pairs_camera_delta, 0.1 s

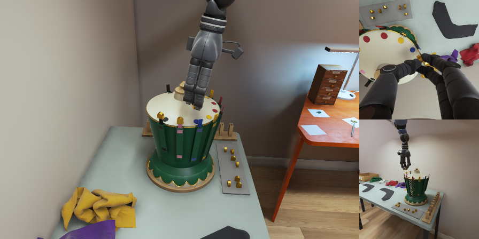R 41 -53 638, -19 88 43, -26 38 -89, 0, tips 0 -6 174, 15 13 178, -15 2 174. Base. Camera 619, 3 -85 -52

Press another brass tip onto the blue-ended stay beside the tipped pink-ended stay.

position x=+0 y=+4 z=+5 rotation rx=+0.1 ry=-0.1 rz=+0.4 thumb thumb_x=+0 thumb_y=+30 thumb_z=-19 index index_x=+0 index_y=-35 index_z=-19 middle middle_x=+0 middle_y=-19 middle_z=-12 | base forward=+0 left=+0 turn_left=+0.0
